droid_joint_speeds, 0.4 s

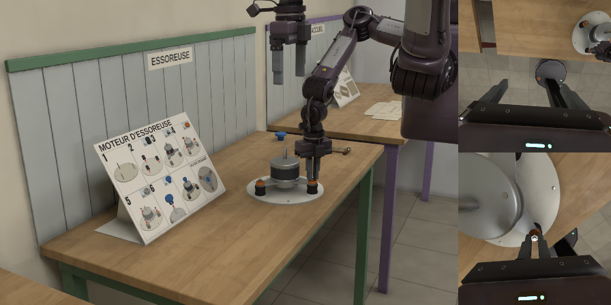R joints 108 15 -133 105 -50 7 -144, 425 -73 68, 1 0 -100, -63 -78 0, 12. L joints 10 146 20 120 -77 62 132, 343 296 452, 0 0 -100, 0 -100 0, 110. Torso joints 796. Base. Camera -101 1292 619, 50 -81 -31, -86 -51 -3

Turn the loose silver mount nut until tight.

[-0.05, 0.04, 0.07, 0.00, -0.08, -0.03, 0.36, 1.00, 0.00, 0.00, 0.00, 0.00, 0.00, 0.00, 0.00, 0.00, 0.000, 0.000, 0.000, 0.000]
